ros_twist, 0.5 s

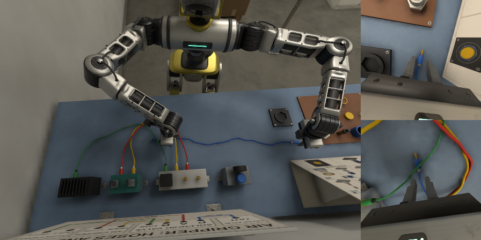R 444 -121 919, 1 -23 -97, -100 -6 0, 22. L 407 494 924, -1 22 -98, 100 6 0, 29. Base. Camera 654 -23 1670, -38 -4 -93, -8 100 -1

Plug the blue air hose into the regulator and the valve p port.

right_twist: {linear: {x: 0.004, y: -0.065, z: -0.043}, angular: {x: 0.00, y: 0.00, z: 0.00}}
right_gripper: {position: 0.023}
left_twist: {linear: {x: 0.000, y: -0.001, z: -0.048}, angular: {x: 0.00, y: 0.00, z: 0.00}}
left_gripper: {position: 0.029}
cmd_vel: {linear: {x: 0.000, y: 0.000}, angular: {z: 0.000}}
